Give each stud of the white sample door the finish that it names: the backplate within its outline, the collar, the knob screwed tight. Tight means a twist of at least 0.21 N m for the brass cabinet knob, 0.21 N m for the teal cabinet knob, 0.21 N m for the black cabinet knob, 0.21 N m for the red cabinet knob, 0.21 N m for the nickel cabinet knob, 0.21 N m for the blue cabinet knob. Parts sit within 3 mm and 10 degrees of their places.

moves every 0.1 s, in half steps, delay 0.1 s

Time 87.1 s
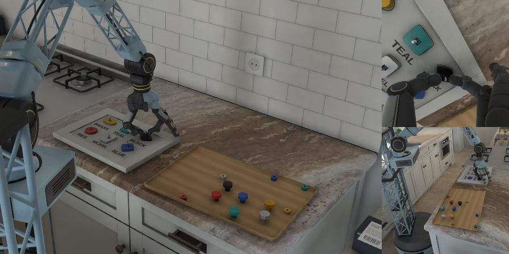C528 R465740683505600501597495523017t500478658i530610668m500519660r470610668e417582625

R500492500i500511492r500512491
R500482500i500508494r500509493
R501468499i500506495
R501460499i500504497r500503497
R507466496500502500500i500503498
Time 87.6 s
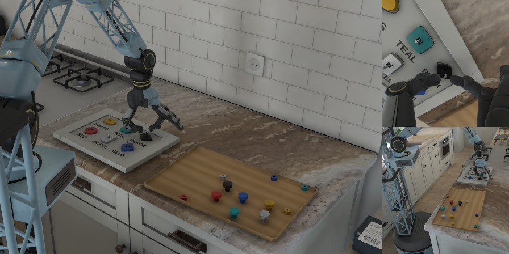C528 R465735683505600501597495523019t500478658i530623658m500520660r470623658e416578622

R520478488500506500500r500501499
R545490474500510500500
R569496461500514500500
R591500449500518500500
R605500444500520500500
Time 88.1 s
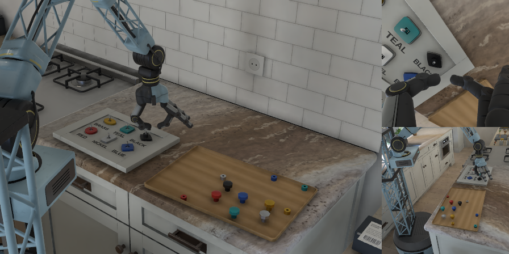C528 R478732676506600501599494513019t500477658i530624658m500520660r470624657e423576619

R611500438499522499500
R611500438500522497500
R610500439500522497500
R610498439501522499500
R610500439501522499500
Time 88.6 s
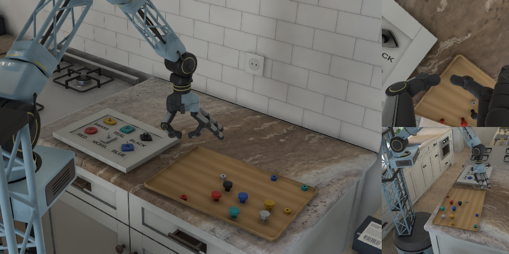C528 R506732661507600499600493494019t500477658i530624658m500520660r470624657e439578615

R610500439500522497500
R608500438499522499500
R610500439499522499500
R611500438500520497500
R611500438500520497500
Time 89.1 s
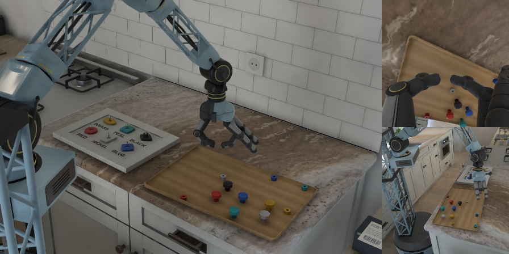C528 R535732645507600498596492475019t500477658i530624658m500520660r470624657e455584610

R610498439500522497500
R610500439500522497500
R608500441500522497500
R610500439500522497500
R610500439500522497500
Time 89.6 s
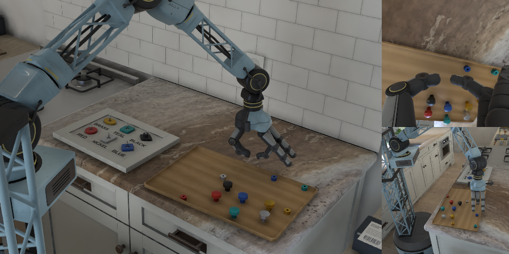C528 R563731630508600496590491456019t500477658i530624658m500520660r470624657e471593604

R608502438499522499500
R610500439499522499500e561558472
R605500441500520497500e562558468
R596504448500518497500e556558468
R579510457500516497500e548554471
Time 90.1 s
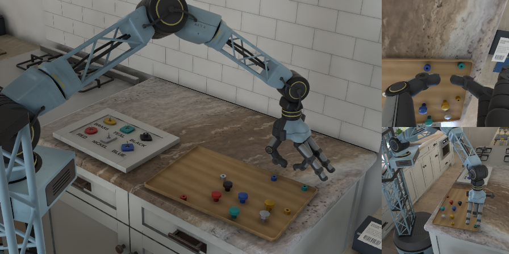C528 R590732615507600494580490441019t500477658i530624658m500520660r470624657e487608597

R551520471500510497500e534542480
R527522484e520530491
R510518496501502499500
R503512500
hold
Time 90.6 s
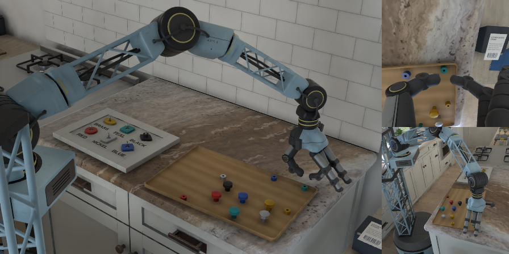C528 R598737611508599493577490436019t500477658i530624658m500520660r470624657e492616594

hold
hold
hold
hold
R499504499
R497508497
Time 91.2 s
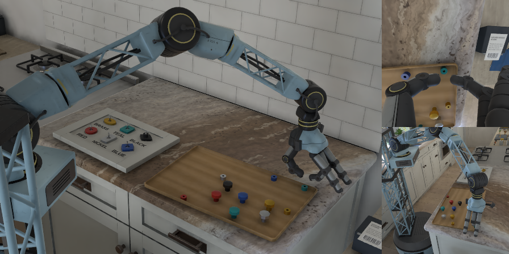C528 R598737611508599494576490436019t500477658i530624658m500520660r470624657e492616594

R497520497
R499528499
R499534499
R499532499
R499524499
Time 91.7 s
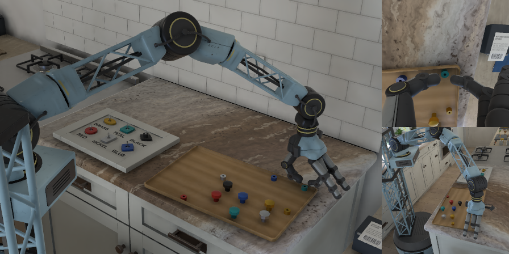C528 R598744610508599493577490436019t500477658i530624658m500520660r470624657e493620594

R500514500
hold
hold
hold
R500500503t500502500m500498500
R501500504t500505500m500494500
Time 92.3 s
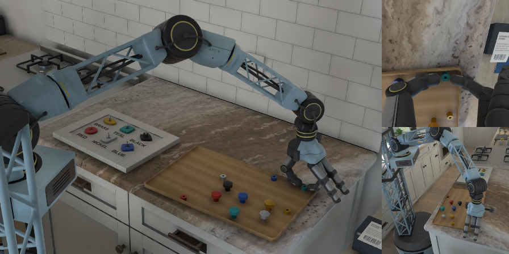C528 R598745610508599494576490436019t500478658i530624658m500520660r470624657e494621594

R501500504
Rt500504500m500494500
Rt500499500m500498499
Rt500501498i500498502m500496497r500496504
Ri500495504r500493506
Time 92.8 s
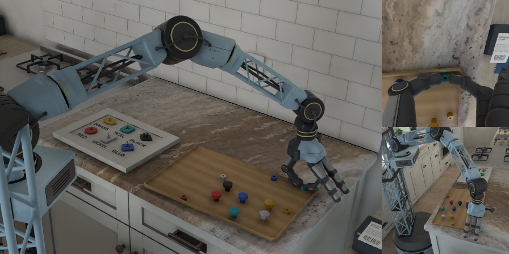C528 R598745611508599494576490436012t500480658i530624658m500516660r470624657e494621594

Rt500503498i500493506m500496498r500493506
R500494500t500503499i500493505r500492506
R500486500i500493505r500492506
R500476500r500492506
R500468500i500493505r500492505
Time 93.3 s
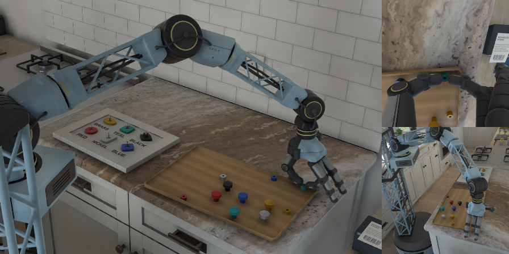C528 R598743611508599494577490436011t500481658i530614666m500515660r470612667e493620594

R500464500i500493505
R500466500
R499476499r500498501
R500484500
hold
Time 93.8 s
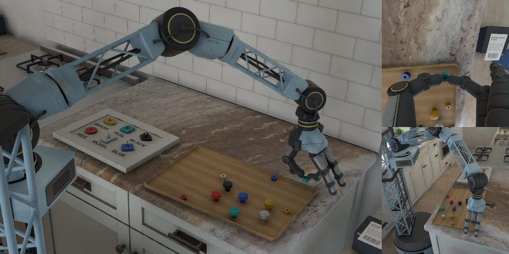C528 R598736611508599494576490436011t500481658i530607670m500515660r470606670e492615594

hold
hold
R492496503500498500500
R480490512
R455482526500494500500
R430478540499492501500
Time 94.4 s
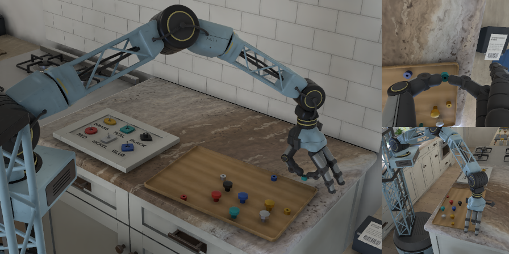C528 R596735612508599494577490437011t500481658i530607671m500515660r470606670e489611595

R406478556499488501500
R390484563500486500500
R383494568501486501500
R383498568500486503500
R386500568500486503500
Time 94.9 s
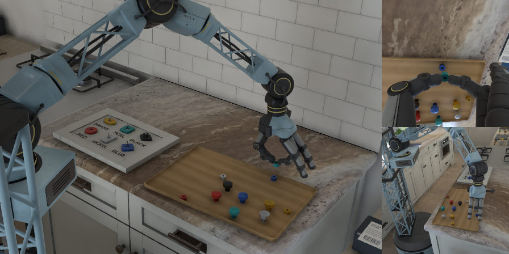C528 R570731627508600495584490446011t500481658i530607671m500515660r470606670e472595605

R386498568499486501500
R383498568500486503500
R383500568500486503500
R385500566500486503500e425474531
R385500566500486503500
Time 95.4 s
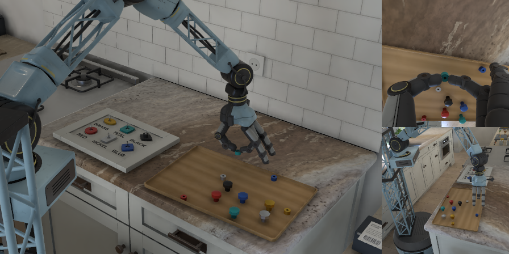C528 R540731644508600496590491457011t500481658i530607671m500515660r470606670e453586613

R383498568500484503500
R385500566500484503500
R385500566500486503500
R385500566500486500500
R386500568500486500500
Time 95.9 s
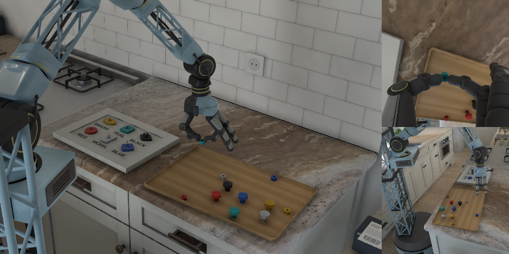C528 R510731661507600498595493469011t500481658i530607671m500515660r470606670e435581619

R385500566500486503500
R386500568500486503500
R385500569500486503500
R382500569500486503500
R383500568501486501500
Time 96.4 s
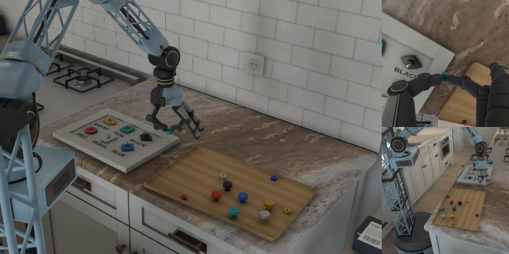C528 R480731678506600498598494482011t500481658i530607671m500515660r470606670e417581623

R386500568501486501500
R388502566501484501500
R399508558500486503500
R416510549500490503500
R445508533501494501500
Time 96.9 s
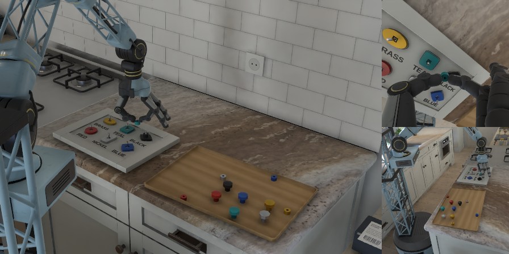C528 R452732694505600499600495494011t500481658i530607671m500515660r470606670e402583627

R469506517500496500500
R489502506
hold
hold
hold
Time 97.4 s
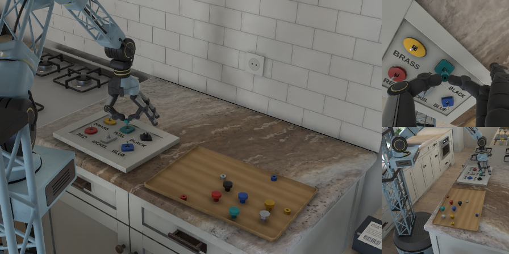C528 R446734698505600499600495496011t500481658i530607671m500515660r470606670e400584628

hold
R500502500
R500506500
R500508500
R501510501
R501510501
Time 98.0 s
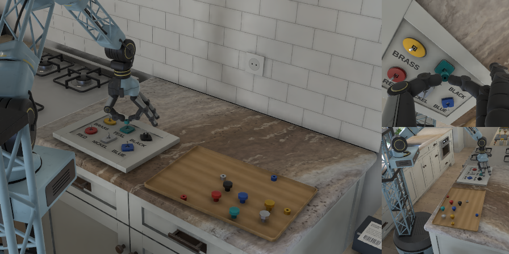C528 R446735698505600499600495496011t500481658i530607671m500515660r470606670e400585629

R501512499
R500516497
R500518497501500499500
R500518500
R500516500
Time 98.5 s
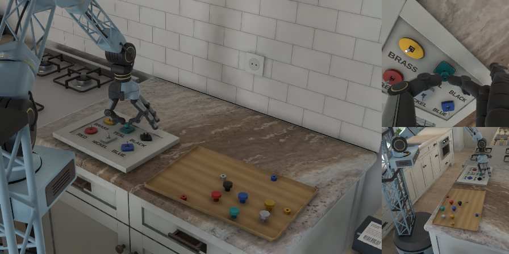C528 R447739698506600500600494496011t500481658i530607671m500515660r470606670e401588630

R500510500
R500506500
hold
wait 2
Rt500501499m500498499
R501500499t500501500m500499500
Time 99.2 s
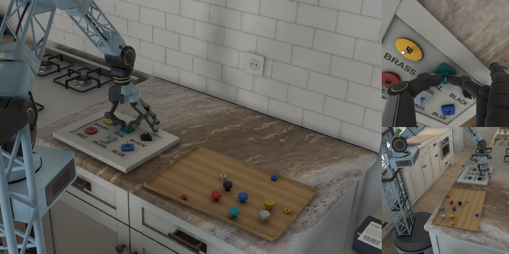C528 R447740698506600500600494496012t500481658i530607671m500516660r470606670e401589630

Rt500499500m500501500
hold
Rt500498500m500502500
Rt500497500i500504497m500504500r500504497
Rt500497500i500511492m500504500r500511493
Ri500513490r500513491
R500494500i500512490m500502500r500511492
R500486500i500509493r500509493
R500470500
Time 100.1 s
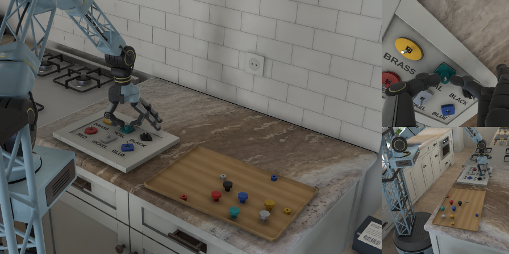C528 R447740698506600500600494496019t500478657i530620661m500520660r470619662e401588630

R500458500i500503498r500504496
R506462497
R515476490r500501499
R541488476499502501500
R567494460499504501500
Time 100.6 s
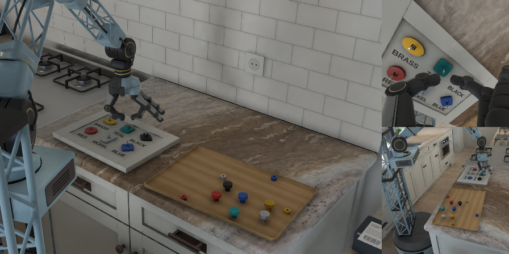C528 R449732697506600500600494496020t500477658i530624657m500521660r470624657e402582627

R593500445500506500500i500500499
R607500437500506500500
R615500434500508500500i500501499
R617498429500508500500
R615500431500508500500
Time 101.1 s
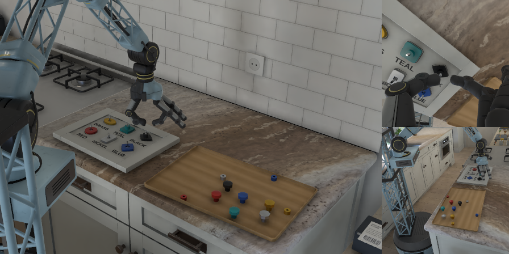C528 R474732682505600499599495491020t500477658i530625657m500521660r470624657e419580622

R615498431500506500500e571500482
R615500431500506500500
R617500432500506500500
R615500431500508500500
R615500431500508500500
